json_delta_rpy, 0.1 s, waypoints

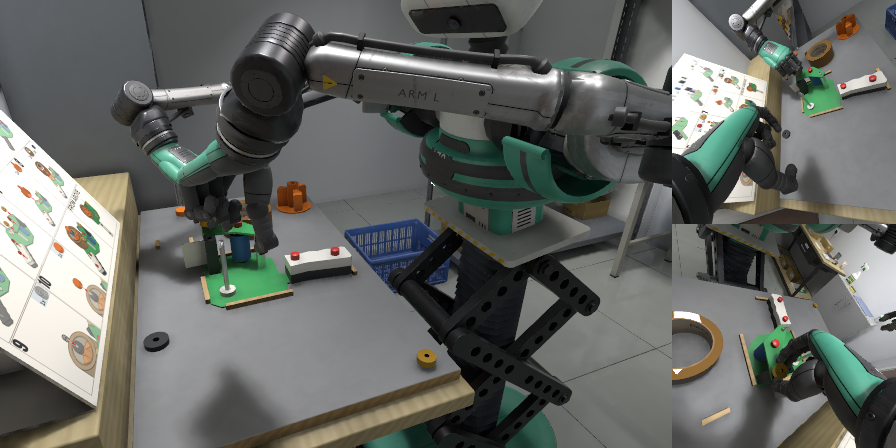R 548 -103 113, 0 0 -100, -70 71 0, 21, tips 15 29 124, 24 65 126, 6 65 126, -10 40 66, -21 39 59. L 526 199 212, 1 -1 -100, -35 94 -1, 37, tips 15 -11 113, 15 -83 114, 7 -44 74, -10 -40 66, -21 -39 60. Base. Camera 587 643 440, -33 -84 -43, -93 36 -1

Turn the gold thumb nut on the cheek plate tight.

{"right": {"position": {"x": 0.2, "y": -0.9, "z": 0.4}, "rotation": {"roll": -0.5, "pitch": 0.1, "yaw": -4.5}, "grip": 0.22, "thumb": {"thumb_x": 0.0, "thumb_y": 4.0, "thumb_z": -0.1}, "index": {"index_x": 0.0, "index_y": 0.0, "index_z": -1.0}, "middle": {"middle_x": 0.0, "middle_y": -1.0, "middle_z": -2.0}, "ring": {"ring_x": 0.0, "ring_y": 0.0, "ring_z": -1.0}, "little": {"little_x": -0.5, "little_y": -0.1, "little_z": -0.6}}, "left": {"position": {"x": -0.2, "y": -0.5, "z": -0.5}, "rotation": {"roll": 0.2, "pitch": -0.3, "yaw": -0.4}, "grip": 0.38, "thumb": {"thumb_x": -0.1, "thumb_y": -0.8, "thumb_z": -1.2}, "index": {"index_x": 0.0, "index_y": 0.1, "index_z": 0.1}, "middle": {"middle_x": 0.0, "middle_y": 0.0, "middle_z": 0.1}, "ring": {"ring_x": 0.0, "ring_y": 0.1, "ring_z": -0.4}, "little": {"little_x": 0.5, "little_y": 0.3, "little_z": -0.4}}, "base": {"forward": -0.2, "left": -0.4, "turn_left": 0.0}}
